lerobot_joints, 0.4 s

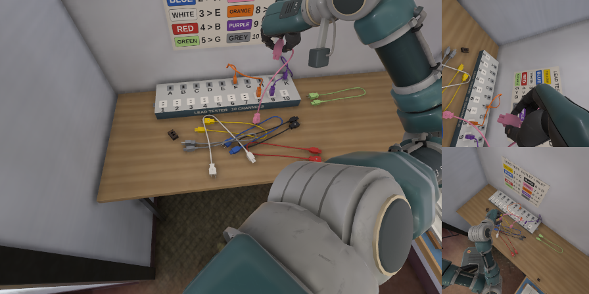R joints -46 61 83 130 74 -84 -26, 337 -485 406, 21 -51 -83, 93 37 0, 7, tips 16 30 124, 16 59 125, 7 45 63, -10 43 56, -22 42 51. Torso joints 785. Base. Head -45 57. Camera 100 -56 693, 38 -38 -84, -71 -71 0
{"j1.pos": -46.1, "j2.pos": 61.0, "j3.pos": 83.2, "j4.pos": 130.0, "j5.pos": 74.2, "j6.pos": -83.5, "j7.pos": -25.8, "grip.pos": 8, "thumb_x.pos": 16.0, "thumb_y.pos": 30.0, "thumb_z.pos": 123.9, "index_x.pos": 16.1, "index_y.pos": 59.1, "index_z.pos": 125.3, "middle_x.pos": 6.6, "middle_y.pos": 45.4, "middle_z.pos": 62.8, "ring_x.pos": -10.4, "ring_y.pos": 43.4, "ring_z.pos": 55.5, "little_x.pos": -22.0, "little_y.pos": 41.7, "little_z.pos": 50.8, "t1.pos": 785.5, "forward.pos": 0.0, "left.pos": 0.0, "turn_left.pos": 0.0, "pan.pos": -44.8, "tilt.pos": 57.3}

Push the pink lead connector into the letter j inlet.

{"j1.pos": -45.0, "j2.pos": 49.2, "j3.pos": 71.3, "j4.pos": 133.1, "j5.pos": 57.7, "j6.pos": -73.9, "j7.pos": -29.1, "grip.pos": 0, "thumb_x.pos": 18.3, "thumb_y.pos": 60.9, "thumb_z.pos": 110.9, "index_x.pos": 22.6, "index_y.pos": 28.8, "index_z.pos": 109.3, "middle_x.pos": 6.6, "middle_y.pos": 45.4, "middle_z.pos": 62.9, "ring_x.pos": -10.7, "ring_y.pos": 43.7, "ring_z.pos": 55.3, "little_x.pos": -21.4, "little_y.pos": 41.0, "little_z.pos": 51.5, "t1.pos": 785.4, "forward.pos": 0.0, "left.pos": -0.1, "turn_left.pos": 0.0, "pan.pos": -44.8, "tilt.pos": 57.3}
